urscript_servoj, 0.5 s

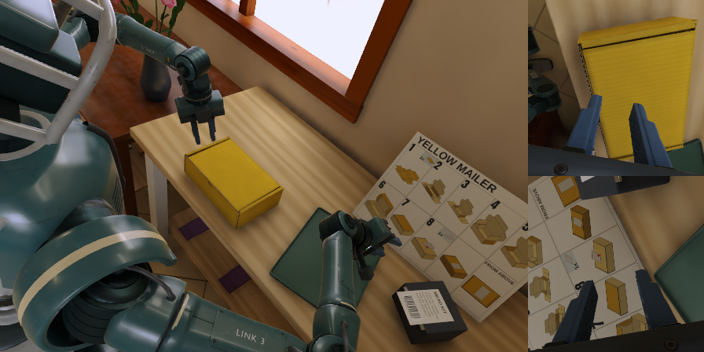R joints 69 54 -82 92 -163 65 -5, 644 -380 111, 77 -40 -50, -45 23 -86, 40. L joints 98 43 -91 114 -88 81 -39, 433 119 166, 13 -14 -98, 93 -33 17, 30. Torso joints 357. Base. Camera 21 -445 773, 54 44 -71, 75 -63 18
servoj([1.2122, 0.9352, -1.4335, 1.5996, -2.8413, 1.1262, -0.0939]) # right
rq_move(161) # right
servoj([1.7040, 0.7469, -1.5965, 1.9872, -1.5312, 1.4125, -0.6800]) # left
rq_move(186) # left
set_torso([0.357])
set_base([0.000, 0.000, 0.0000])

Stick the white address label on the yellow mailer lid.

servoj([1.2121, 0.9277, -1.4349, 1.5919, -2.8415, 1.1265, -0.0964]) # right
servoj([1.7002, 0.7507, -1.5977, 1.9816, -1.5319, 1.4094, -0.6894]) # left
set_base([-0.075, -0.042, -0.0772])
